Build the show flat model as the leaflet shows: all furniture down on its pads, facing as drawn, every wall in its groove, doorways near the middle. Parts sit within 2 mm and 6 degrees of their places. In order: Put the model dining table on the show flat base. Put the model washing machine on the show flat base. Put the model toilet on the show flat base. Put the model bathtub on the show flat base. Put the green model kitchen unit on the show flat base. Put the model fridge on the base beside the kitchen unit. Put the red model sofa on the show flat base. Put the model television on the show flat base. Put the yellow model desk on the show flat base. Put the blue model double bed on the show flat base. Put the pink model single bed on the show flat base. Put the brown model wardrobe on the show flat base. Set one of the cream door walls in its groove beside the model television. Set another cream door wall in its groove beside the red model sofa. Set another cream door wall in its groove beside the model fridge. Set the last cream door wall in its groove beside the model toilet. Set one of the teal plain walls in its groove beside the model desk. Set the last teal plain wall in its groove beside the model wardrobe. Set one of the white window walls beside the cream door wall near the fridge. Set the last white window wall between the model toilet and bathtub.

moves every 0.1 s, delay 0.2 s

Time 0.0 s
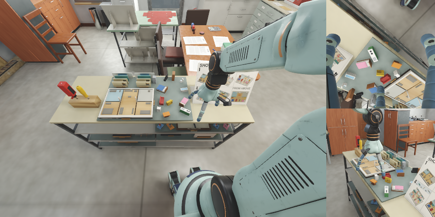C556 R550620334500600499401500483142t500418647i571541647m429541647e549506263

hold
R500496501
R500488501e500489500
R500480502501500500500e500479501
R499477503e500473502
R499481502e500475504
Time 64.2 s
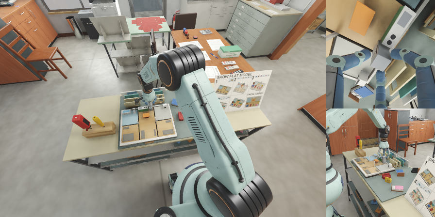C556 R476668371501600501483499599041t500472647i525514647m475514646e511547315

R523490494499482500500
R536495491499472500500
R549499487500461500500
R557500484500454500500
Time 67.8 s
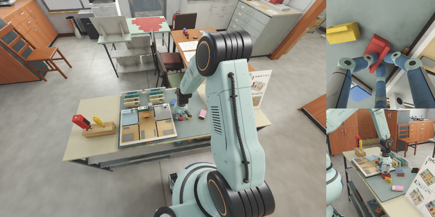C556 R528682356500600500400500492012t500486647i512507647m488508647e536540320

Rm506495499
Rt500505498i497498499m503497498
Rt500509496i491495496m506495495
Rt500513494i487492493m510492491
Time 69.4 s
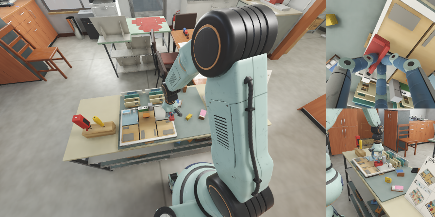C556 R507661344502600500401502489004t500486647i507505644m495505645e527525301

R443502469500497500500
R443506469500497500500
R446511471499498500500
R455519476499499500500
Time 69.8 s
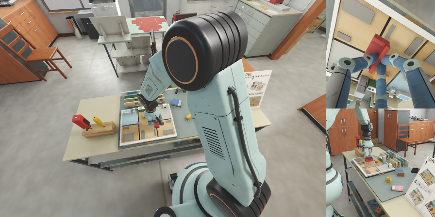C556 R482661331504600501401504485004t500486647i507505645m495505646e513526295

R468524483500499500500i496492496m506488494
R483523491
R493520496
R499511500
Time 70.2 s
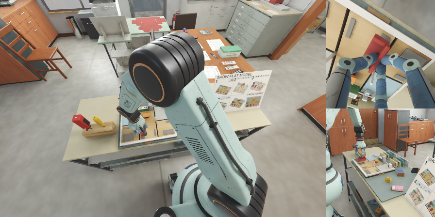C556 R464667321505600501402505483004t500486647i507505645m494505646e500533292

hold
hold
R500500500
hold
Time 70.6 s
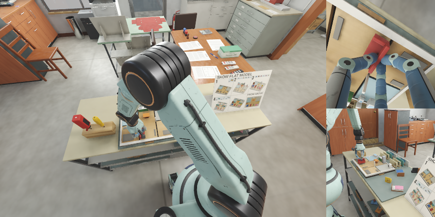C556 R461674319505600501402505483004t500486647i507505645m494504646e497536294

R500503500500499499500
R500505500500498497500t500514493i497492496m505489494
R499505500500498497500
R499505500
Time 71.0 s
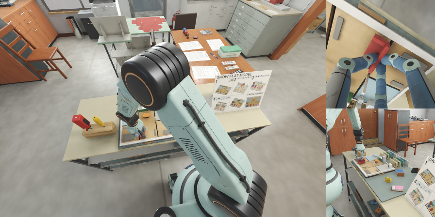C556 R461675319506600501402506482004t500486647i507505645m494504646e496537294

R500505500
R500505500
R500504500i498491497
hold
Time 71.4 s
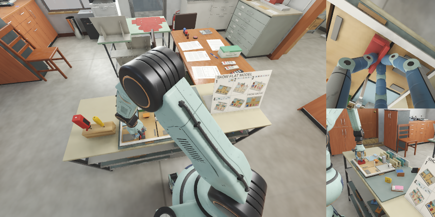C556 R461677319508600501402508481004t500486647i507505645m494504646e494539294

hold
Rt500507497i499496499m503495498
Rt500499500i499500500m501500500
Rt500498500i502501500m498501500
Rt500496500i504502500m496502500
Rt500496500
Rt500497500m497501500
Rt500498500
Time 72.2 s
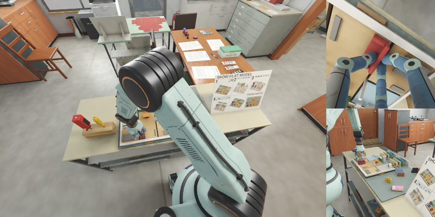C556 R461677319508600501402508481008t500483647i509506645m493506646e494539295

hold
R500497500t500499500
R500491500
R500486500t500501500i502501501m496502501
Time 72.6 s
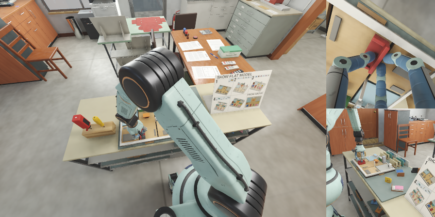C556 R461677319508600501402508481014t500480647i511507645m490507646e494540295

R500484500t500502500i503501501m495502501
R500487500
R500494500i502501501m497501500
Ri502501501
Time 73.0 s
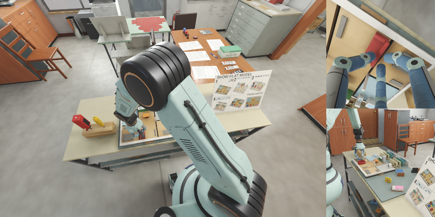C556 R461671319508600501402508480017t500481647i513508646m487508646e496536293

hold
hold
R502494503500501500500t500498500i502501500m498501500
R506488508i502501500
R514487520500503500500m498501500
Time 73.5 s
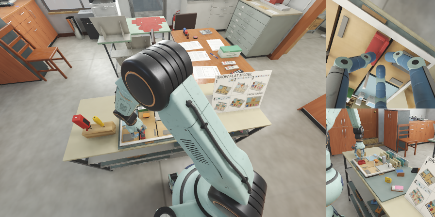C556 R461671319508600501402508481019t500482647i515509647m485509646e497535292

R522490532500504500500
R529493543500506501500
R535496551500507501500
R537498554501507501500
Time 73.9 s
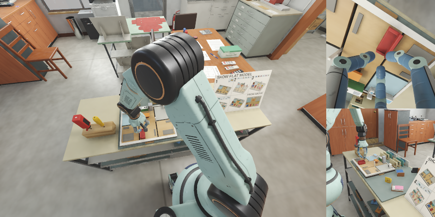C556 R467666328508600501402508484023t500480647i517510647m483510646e503533295

R537499554501507501500
R536500553501507501500
R536500553501507501500
R537500554501508500500
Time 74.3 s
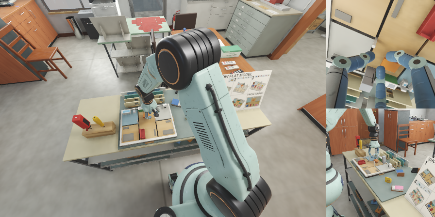C556 R482665351505600500400505495024t500480647i517510647m483510646e513535306

R536500554501508500500
R536500554501507501500
R536500553501507501500
R538500554501508501500
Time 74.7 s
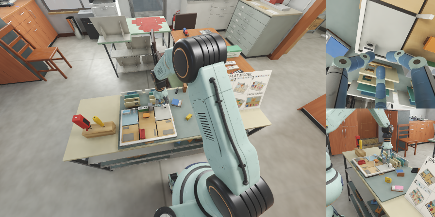C556 R496665371504600499400504506024t500480647i517510647m483510646e522542317

R538500555501507501500
R536501554501507501500
R535504553500507501500
R531509547501506501500
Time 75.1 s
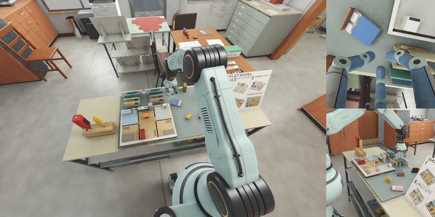C556 R514665398502600499402502518024t500480647i517510647m483510646e531554327

R527513540501506501500
R517515525501504500500
R507515512
R501509505
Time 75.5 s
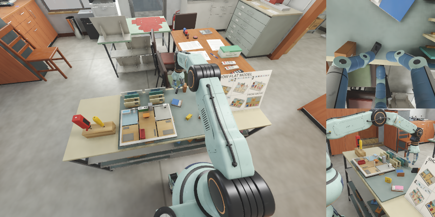C556 R528668419500600498404501528024t500480647i517510647m483510646e539578337

R500504501
hold
hold
R498507501
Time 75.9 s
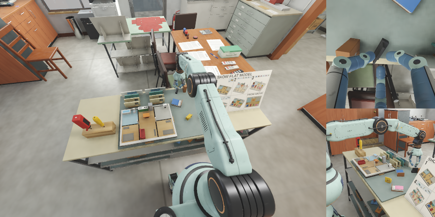C556 R530672422501600499404501529024t500480647i517510647m483510646e540586339

R498515501501498501500
R499518501
R500514501
R500508500
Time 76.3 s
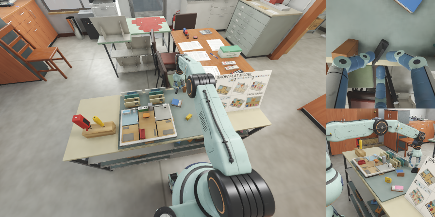C556 R530676422500600500404500527024t500480647i517510647m483510646e540588339

hold
hold
hold
Rt500506500i496498500m504498500
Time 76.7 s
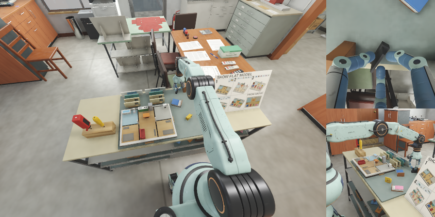C556 R530680422500600500404500527024t500480647i517510647m483510646e540590339

hold
Rt500506500i496497500m504497500
Rt500506500i495497500m504497500
Rt500506500m504497500
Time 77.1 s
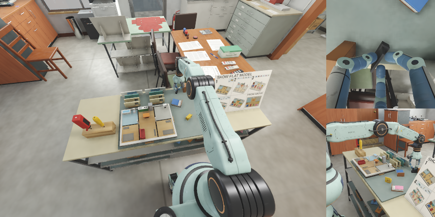C556 R530680422500600500404500527016t500485647i514508647m486509647e540590339

Rt500506500i495497500m504498500
Rt500501499i500500499m505497500
Rm505496499
Rm505496499
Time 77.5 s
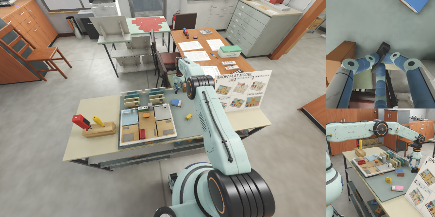C556 R530679422500600500404500527009t500489648i511507647m489507647e540590339

Rt500506498i496497499m503498498
Rt500511496i490493496m506496496
Rt500515493i486490492m510493492
R500499500m511491492
